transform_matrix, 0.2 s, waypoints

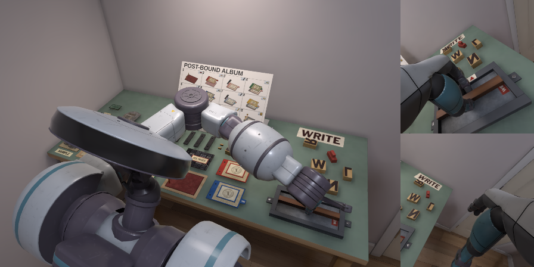R 604 -558 300, 0 0 -100, 100 0 0, 119, tips 21 -14 152, 30 130 154, 6 130 155. L 566 -312 30, 3 -1 -100, -100 -7 -3, 15, tips 22 -40 153, 30 -75 155, 6 -75 155. Camera -74 -317 817, 65 42 -64, 50 -86 -6
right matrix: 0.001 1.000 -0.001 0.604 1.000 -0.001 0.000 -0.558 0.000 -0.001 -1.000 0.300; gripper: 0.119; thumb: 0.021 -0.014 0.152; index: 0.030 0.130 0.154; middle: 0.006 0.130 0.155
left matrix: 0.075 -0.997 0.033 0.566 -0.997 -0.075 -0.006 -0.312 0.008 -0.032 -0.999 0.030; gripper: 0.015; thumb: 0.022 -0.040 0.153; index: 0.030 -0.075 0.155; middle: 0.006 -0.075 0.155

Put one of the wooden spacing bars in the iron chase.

right matrix: 0.000 1.000 0.000 0.605 1.000 0.000 0.000 -0.558 0.000 0.000 -1.000 0.300
left matrix: 0.076 -0.997 0.029 0.566 -0.997 -0.076 0.001 -0.312 0.001 -0.029 -1.000 0.028; gripper: 0.017; thumb: 0.022 -0.039 0.153; index: 0.030 -0.076 0.154; middle: 0.006 -0.076 0.155
